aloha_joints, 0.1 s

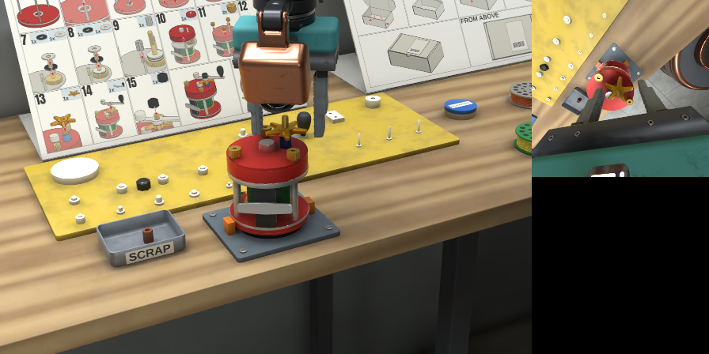R joints -28 -1 106 0 75 -99, 574 277 131, 0 0 -100, -80 -61 0, 60. Base. Camera -62 898 515, 66 -60 -45, -69 -73 -3
[-0.495, -0.011, 1.844, -0.002, 1.304, -1.727, 0.55, 0.000, 0.000, 0.000]

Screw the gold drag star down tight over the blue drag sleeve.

[-0.491, -0.009, 1.843, -0.001, 1.305, -2.385, 0.55, 0.000, 0.000, 0.000]
